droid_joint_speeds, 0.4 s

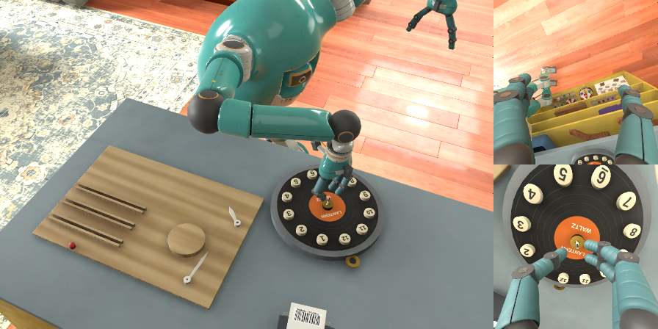R joints 124 83 -88 102 -74 87 140, 516 -289 88, 0 0 -100, 10 100 0, 25, tips 0 -22 145, 12 21 146, -12 21 146. L joints 137 112 -84 119 -65 105 38, 370 382 186, 0 0 -100, 100 -2 0, 126, tips 0 75 145, 12 -74 147, -12 -74 146. Torso joints 373. Base. Camera 870 -916 986, -48 45 -75, 69 73 0

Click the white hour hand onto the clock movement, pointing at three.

[0.10, 0.00, -0.10, -0.01, 0.04, -0.02, -0.01, 0.75, 0.000, -0.012, 0.004, 0.000, 0.011, 0.003, 0.000, 0.012, 0.002, 0.00, 0.00, 0.00, 0.00, 0.00, 0.00, 0.00, 0.00, 0.000, 0.000, 0.000, 0.000, 0.000, 0.000, 0.000, 0.000, 0.000, -0.001, 0.000, 0.000, 0.000]
